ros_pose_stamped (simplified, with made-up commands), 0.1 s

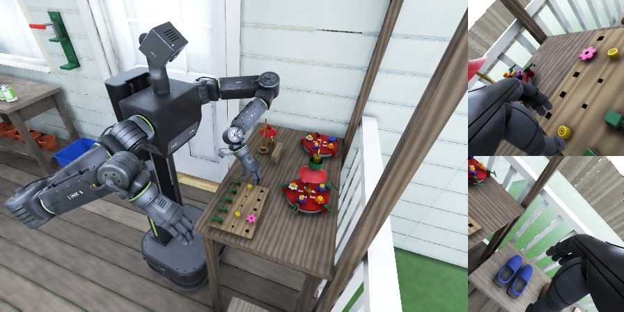R 402 -380 248, 0 0 -100, 99 17 0, 81, tips 13 -10 103, 18 89 104, 3 90 105, -11 90 102, -24 88 86. L 414 43 61, 6 -2 -100, -98 21 -6, 40, tips 13 -13 105, 20 -66 106, 5 -66 105, -8 -33 55, -18 -33 50. Base. Camera 711 -630 774, -38 68 -62, 88 48 0
right_pose: {position: {x: 0.4019, y: -0.3799, z: 0.2483}, orientation: {x: -0.643, y: -0.765, z: 0.001, w: 0.002}}
right_gripper: {position: 0.0806}
right_thumb: {thumb_x: 0.0126, thumb_y: -0.0104, thumb_z: 0.1033}
right_index: {index_x: 0.0178, index_y: 0.0891, index_z: 0.1042}
right_middle: {middle_x: 0.0033, middle_y: 0.0897, middle_z: 0.1053}
right_ring: {ring_x: -0.0105, ring_y: 0.0900, ring_z: 0.1022}
right_little: {little_x: -0.0237, little_y: 0.0879, little_z: 0.0857}
left_pose: {position: {x: 0.4137, y: 0.0434, z: 0.0610}, orientation: {x: -0.629, y: 0.777, z: -0.026, w: 0.019}}
left_gripper: {position: 0.0399}
left_thumb: {thumb_x: 0.0126, thumb_y: -0.0132, thumb_z: 0.1047}
left_index: {index_x: 0.0201, index_y: -0.0657, index_z: 0.1058}
left_middle: {middle_x: 0.0053, middle_y: -0.0657, middle_z: 0.1054}
left_ring: {ring_x: -0.0079, ring_y: -0.0335, ring_z: 0.0553}
left_little: {little_x: -0.0178, little_y: -0.0325, little_z: 0.0502}
base: {forward: 0.0000, left: 0.0000, turn_left: 0.000}

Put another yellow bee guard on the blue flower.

right_pose: {position: {x: 0.4019, y: -0.3802, z: 0.2482}, orientation: {x: -0.644, y: -0.765, z: 0.001, w: 0.002}}
right_thumb: {thumb_x: 0.0125, thumb_y: -0.0103, thumb_z: 0.1033}
right_index: {index_x: 0.0178, index_y: 0.0890, index_z: 0.1043}
right_ring: {ring_x: -0.0106, ring_y: 0.0899, ring_z: 0.1022}
left_pose: {position: {x: 0.4134, y: 0.0431, z: 0.0525}, orientation: {x: -0.629, y: 0.777, z: -0.026, w: 0.019}}
left_gripper: {position: 0.0307}
left_thumb: {thumb_x: 0.0126, thumb_y: -0.0182, thumb_z: 0.1047}
left_index: {index_x: 0.0201, index_y: -0.0597, index_z: 0.1058}
left_middle: {middle_x: 0.0052, middle_y: -0.0608, middle_z: 0.1054}
left_ring: {ring_x: -0.0079, ring_y: -0.0335, ring_z: 0.0545}
left_little: {little_x: -0.0176, little_y: -0.0325, little_z: 0.0503}
base: {forward: -0.0001, left: 0.0001, turn_left: 0.000}
